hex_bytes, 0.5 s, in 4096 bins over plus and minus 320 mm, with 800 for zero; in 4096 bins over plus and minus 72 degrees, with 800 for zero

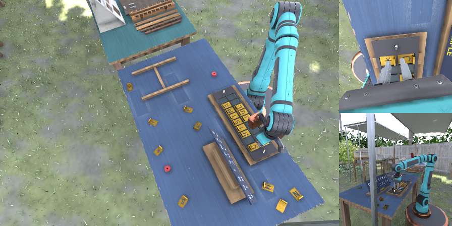R 358 998 365, -1 100 1, -87 0 -48, 24. Base. Camera 1918, -9 87 49, 99 10 0

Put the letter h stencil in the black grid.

95B9297A7785765288C72800800800
